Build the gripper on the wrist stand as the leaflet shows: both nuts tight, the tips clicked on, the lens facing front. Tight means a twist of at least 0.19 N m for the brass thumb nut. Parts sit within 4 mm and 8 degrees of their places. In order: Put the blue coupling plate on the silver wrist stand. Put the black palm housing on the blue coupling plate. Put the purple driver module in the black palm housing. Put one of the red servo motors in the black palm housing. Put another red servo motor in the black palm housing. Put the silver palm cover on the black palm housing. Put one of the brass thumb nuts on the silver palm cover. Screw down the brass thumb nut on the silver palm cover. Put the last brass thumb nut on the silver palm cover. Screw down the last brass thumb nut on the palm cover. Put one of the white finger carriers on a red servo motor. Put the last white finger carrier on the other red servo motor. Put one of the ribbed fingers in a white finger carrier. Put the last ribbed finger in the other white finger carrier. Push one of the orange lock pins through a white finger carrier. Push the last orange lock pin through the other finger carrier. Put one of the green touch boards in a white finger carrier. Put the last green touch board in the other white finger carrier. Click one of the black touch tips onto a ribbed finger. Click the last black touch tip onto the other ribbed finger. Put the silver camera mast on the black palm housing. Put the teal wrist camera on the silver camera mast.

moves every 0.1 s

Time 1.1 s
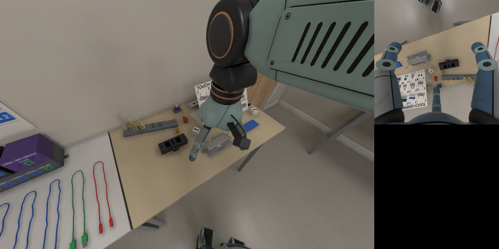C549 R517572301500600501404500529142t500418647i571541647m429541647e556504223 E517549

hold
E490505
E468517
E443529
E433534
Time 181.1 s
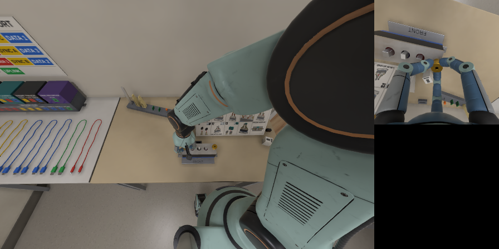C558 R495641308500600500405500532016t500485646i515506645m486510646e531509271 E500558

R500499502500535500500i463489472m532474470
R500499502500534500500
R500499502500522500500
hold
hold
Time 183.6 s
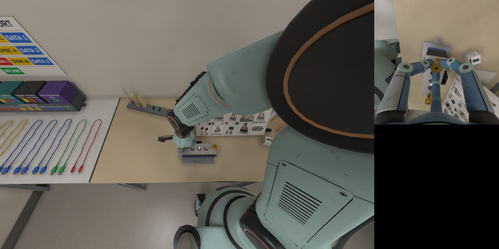C558 R495641309500600500533500595016t500485646i512508645m484508646e531509271 E500558

R502499501500515500500
R502499501500529500500
R503499501500536499500
R502499500500535499500
R502499500500522500500
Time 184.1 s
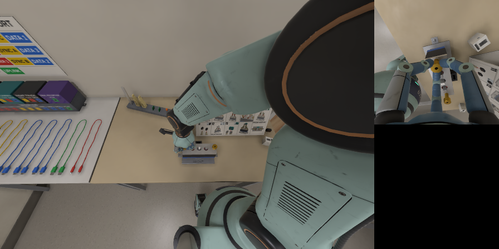C558 R495641309500600500573500568016t500485646i513507645m484509646e531509271 E500558

hold
hold
R502499500500510500500
R502499500500519500500
R502499500500523500500
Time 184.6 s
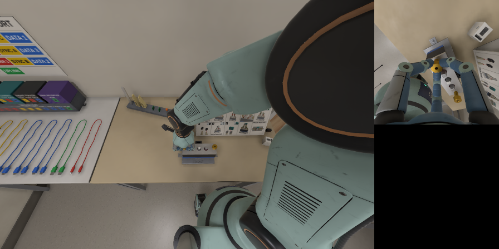C558 R495641309500600500586500552016t500485646i514506645m485510646e531509271 E500558

R502499500500522499500i464490473m535475467
R502499500500513499500m535474466
R502499500500505500500
Rt500527483i463492473m534473467
hold
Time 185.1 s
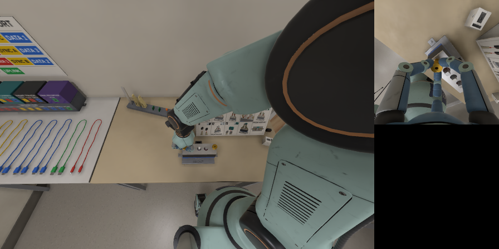C558 R495641309500600500594500533016t500485646i515505645m486511646e531509271 E500558

R502499500500502500500
R502499500500512500500m533472468
R502499500500520500500
R501499500500516499500i463493474
hold
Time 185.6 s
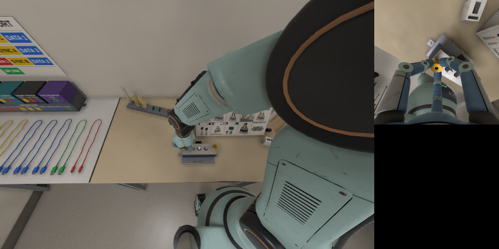C558 R495641309500600500599500514016t500485646i514505645m486511646e531509271 E500558

Ri462494474m532471468
hold
R502499499500502500500
R502499499500512500500
R501499499500521500500i462495474
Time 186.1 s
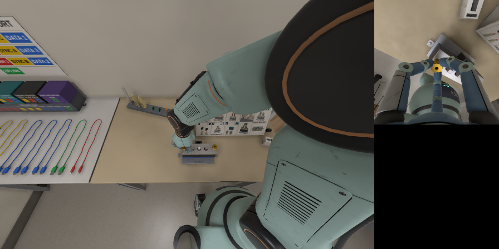C558 R495641309500600500600500506016t500485646i514505645m486511646e531509271 E500558

R501499499500516500500
R501499499500507500500i462496474m531470468
hold
hold
Rt500514493i478494488m520483486
Rt500501500i499500500m501500500
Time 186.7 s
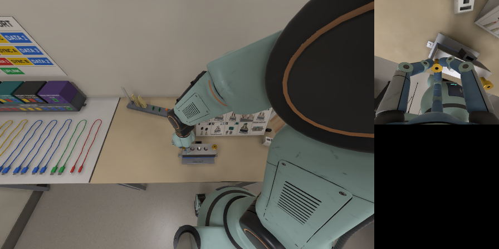C558 R495641309500600500600500492017t500484646i515505645m486512646e531509271 E500558

Rt500498500i502501500m498501500
R501499500t500496500i502503500m496501500
Rt500490500i506507500m491503500
Rt500489500i507509500m491503500
Rt500492500m493501500
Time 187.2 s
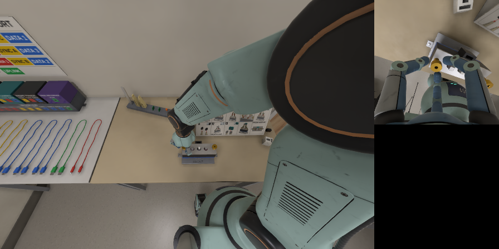C558 R495641309500600500600500492037t500473646i523512646m478515646e531509271 E500558

Rt500497500i503503501m497500500
Rm499499500
Rt500501500
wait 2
R500486500
R502473500t500499500i500501500m499500500
R513469501500501500500
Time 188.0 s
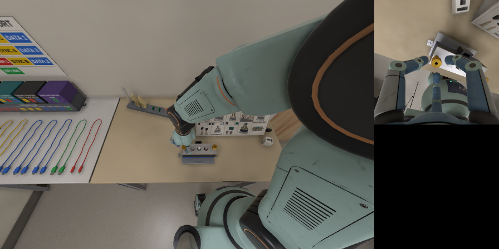C558 R495635309500600500600500492040t500472646i525514647m476514646e534507267 E500558

R526471504500502500500t500498500i501501500m499501500
R542482507500503500500m499501500
R555494509500503499500t500498500i502501500m499501500
R561500510500503499500t500499500
R562501510500502499500t500499500m498501500
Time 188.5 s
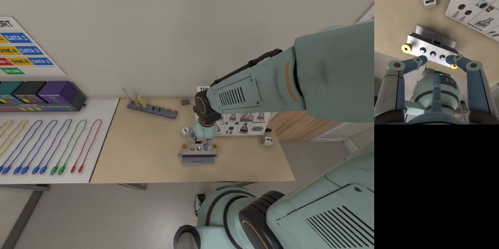C558 R519627313499600500599501487044t500470646i526515647m474515646e546503257 E500558

R561501509500502499500t500499500
R561500510500503499500t500498500i501501500m498501500
R562500510500503499500
R562500510500502499500i502501500m499501500
R562501510500502498500t500499500
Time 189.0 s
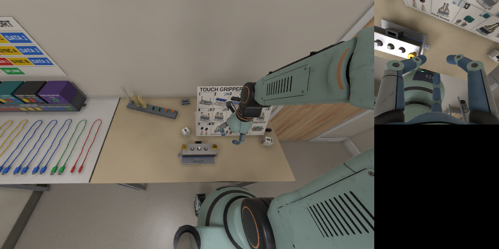C558 R553627318498600500598502482048t500468646i527516647m472516647e552502257 E500558

R561501510500503498500t500499500i502501500m499501500
R562501510500503498500t500499500
R562501510500502498500t500498500m498501500
R563501510500502499500
R563501511500503499500t500498500i502501500m498501500
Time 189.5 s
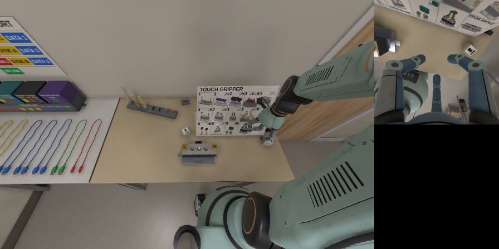C558 R586627323499600500597501478052t500466647i529517647m470517647e560505266 E500558

R563505511500503499500
R560511510500503498500t500498500m498501500
R551526508500503498500
R540541507500503499500i501501500
R524549505501503499500t500499500
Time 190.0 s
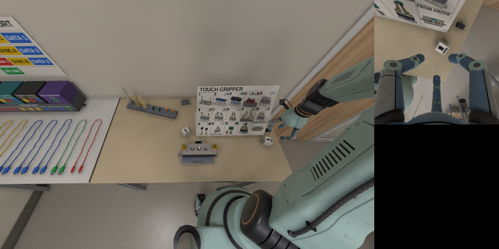C558 R614637328499600499596501472057t500463647i531518647m468519647e577514280 E500558

R511550502i501501500m499500500
R503542500500502499500
R501531500500502499500
R500516500
hold
